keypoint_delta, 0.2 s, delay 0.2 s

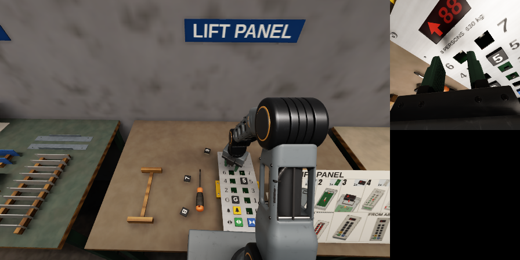R 172 678 436, 1 100 0, 82 -1 -58, 38. Base. Camera 758, 0 72 70, 100 0 0

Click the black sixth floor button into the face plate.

R432505585538499532461499469 B500500500
